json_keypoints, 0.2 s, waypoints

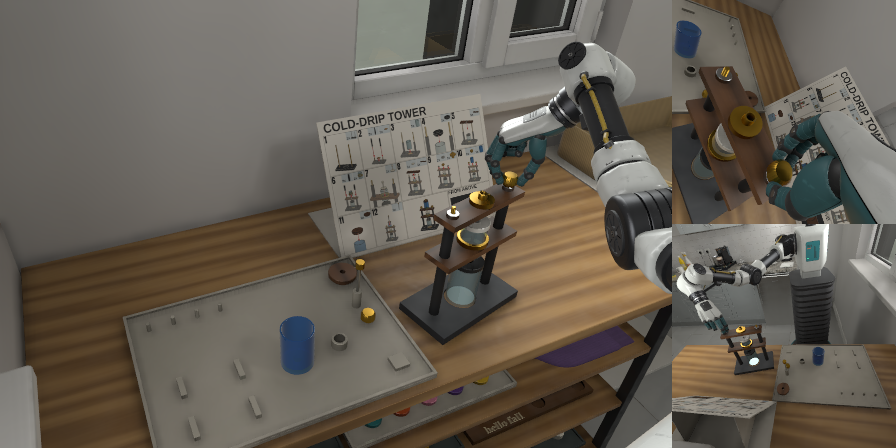R 583 -498 274, 0 1 -100, 76 65 0, 21, tips 16 29 124, 23 65 125, 6 65 125, -10 40 63, -21 39 56. Base. Camera 11 274 825, 66 -45 -60, -54 -84 4
{"arm": {"points": [582.7, -499.3, 394.3, 567.0, -511.7, 274.2, 598.3, -485.2, 274.4], "thumb": [15.6, 29.1, 123.9], "index": [23.4, 65.2, 125.2], "middle": [6.2, 65.0, 124.7], "ring": [-9.7, 40.1, 62.6], "little": [-20.7, 39.4, 56.1]}, "base": [0.0, 0.0, 0.000]}

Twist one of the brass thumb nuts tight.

{"arm": {"points": [581.9, -498.1, 394.2, 571.5, -505.2, 274.2, 593.1, -490.9, 274.3], "thumb": [16.2, 38.4, 121.6], "index": [22.7, 60.3, 124.0], "middle": [6.2, 60.1, 123.0], "ring": [-9.7, 40.1, 60.4], "little": [-20.7, 39.4, 54.1]}}
